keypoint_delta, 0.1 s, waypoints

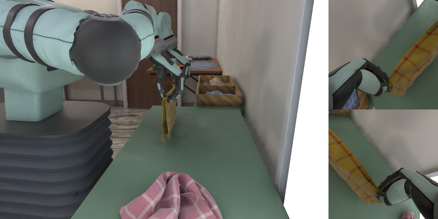R 3 158 635, -18 98 2, 98 19 -10, 1, tips 14 35 103, 17 48 104, 4 49 104. L 43 159 859, -18 98 4, -96 -18 22, 0, tips 15 -36 102, 18 -48 105, 4 -47 105. Base. Camera 297, 0 29 96, 100 1 0

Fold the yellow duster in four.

R500486501498499498489498499t500508497i499493498m500498499 L498485500494499501494500501t500492497i499509497m500503499 B500500500
